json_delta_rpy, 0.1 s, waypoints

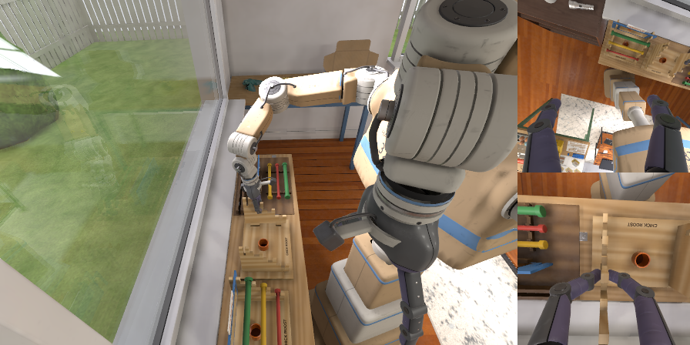R 388 -296 1009, -16 7 -98, 32 95 1, 3, tips 0 -10 145, 0 10 145. L 389 240 1462, 0 0 -100, 0 -100 0, 126, tips 0 75 146, 0 -74 147. Base. Camera 562 361 1800, -19 -72 -67, -95 30 -4

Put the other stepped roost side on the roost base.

{"right": {"position": {"x": 0.1, "y": -1.1, "z": -10.7}, "rotation": {"roll": 0.0, "pitch": -0.3, "yaw": 0.1}, "grip": 0.00, "thumb": {"thumb_x": 0.0, "thumb_y": 17.3, "thumb_z": -9.0}, "index": {"index_x": 0.0, "index_y": -24.3, "index_z": -13.8}}, "left": {"position": {"x": -0.3, "y": 0.1, "z": 0.0}, "rotation": {"roll": 0.0, "pitch": -0.1, "yaw": 0.0}}, "base": {"forward": 0.3, "left": 0.4, "turn_left": 0.0}}
